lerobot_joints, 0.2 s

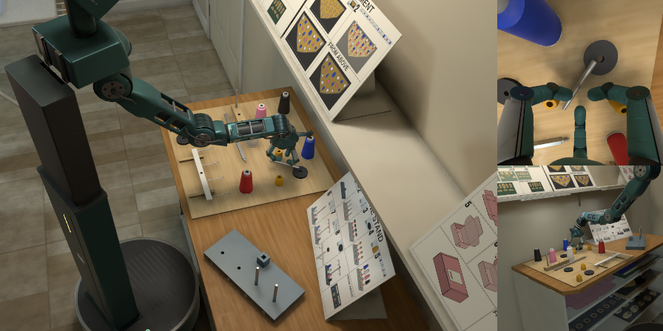R joints 30 39 54 31 -67 118, 590 -241 47, 4 -9 -100, -91 -41 0, 26, tips 0 -22 136, 19 11 137, -18 10 136. Torso joints 709. Base. Camera -432 -1073 1440, 48 48 -74, 74 -68 4
{"j1.pos": 29.8, "j2.pos": 38.7, "j3.pos": 54.1, "j4.pos": 31.2, "j5.pos": -66.6, "j6.pos": 118.4, "grip.pos": 18, "thumb_x.pos": 0.0, "thumb_y.pos": -21.6, "thumb_z.pos": 136.4, "index_x.pos": 18.6, "index_y.pos": 10.8, "index_z.pos": 136.5, "middle_x.pos": -18.2, "middle_y.pos": 10.5, "middle_z.pos": 136.5, "t1.pos": 708.7, "forward.pos": 0.0, "left.pos": 0.0, "turn_left.pos": 0.0}

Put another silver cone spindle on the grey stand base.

{"j1.pos": 30.0, "j2.pos": 39.0, "j3.pos": 48.2, "j4.pos": 33.3, "j5.pos": -61.7, "j6.pos": 114.2, "grip.pos": 18, "thumb_x.pos": 0.0, "thumb_y.pos": -21.8, "thumb_z.pos": 136.4, "index_x.pos": 18.6, "index_y.pos": 10.7, "index_z.pos": 135.7, "middle_x.pos": -18.6, "middle_y.pos": 10.2, "middle_z.pos": 136.6, "t1.pos": 708.7, "forward.pos": -0.1, "left.pos": 0.0, "turn_left.pos": 0.0}
